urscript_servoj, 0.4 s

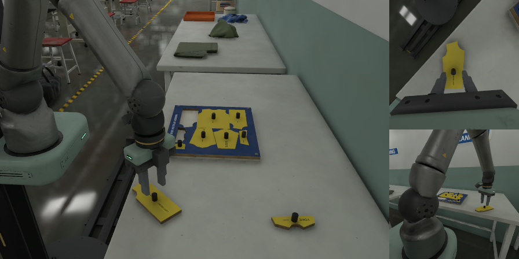R joints 28 24 1 115 0 41 14, 447 -205 56, 0 0 -100, 64 77 0, 38. Torso joints 494. Base. Camera 585 -787 541, -6 87 -49, 100 7 0
servoj([0.4828, 0.4202, 0.0190, 2.0035, -0.0074, 0.7167, 0.2377])
rq_move(166)
set_torso([0.494])
set_base([0.000, 0.000, 0.0000])

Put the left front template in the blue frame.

servoj([0.4780, 0.4252, 0.0114, 2.0037, -0.0139, 0.7074, 0.2491])
